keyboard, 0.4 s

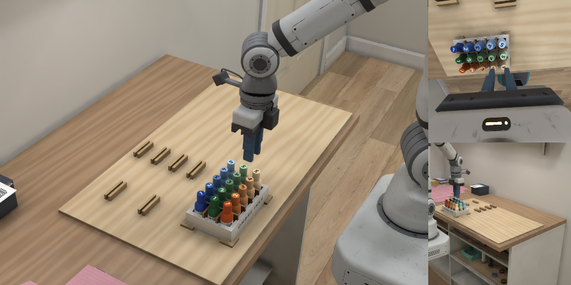R 101 748 1032, 0 100 0, 51 0 86, 21. Camera 894, 2 58 82, 100 -3 0

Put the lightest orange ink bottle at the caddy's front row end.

> a51 r26 s18 z45
